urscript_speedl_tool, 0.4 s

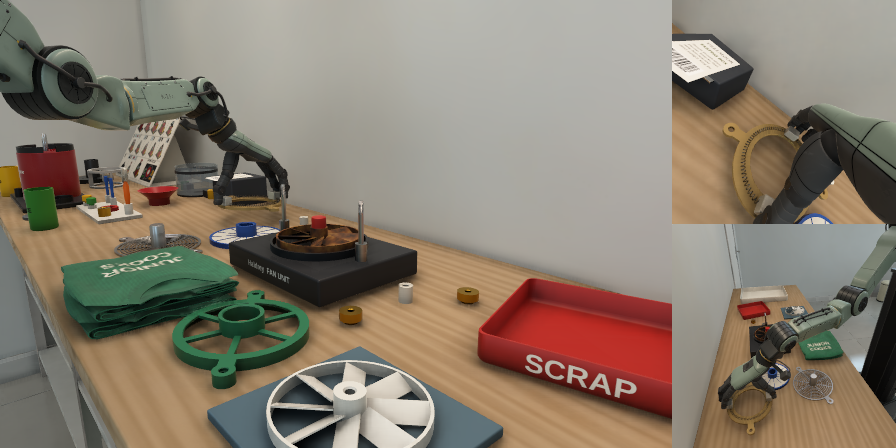R -208 213 1136, 0 100 -1, 76 0 65, 115, tips 20 -26 140, 28 139 142, 6 138 143, -16 131 143. Base. Camera 269, 0 24 97, 100 2 0

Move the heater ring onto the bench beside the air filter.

speedl(in_tool([0.002, 0.000, 0.085, 0.00, 0.00, 0.00]), a=5)
rq_move(0)
set_thumb([0.000, 0.000, 0.000])
set_index([0.000, 0.000, 0.000])
set_middle([0.000, 0.000, 0.000])
set_ring([0.000, 0.000, 0.000])
set_base([0.000, 0.000, 0.000])
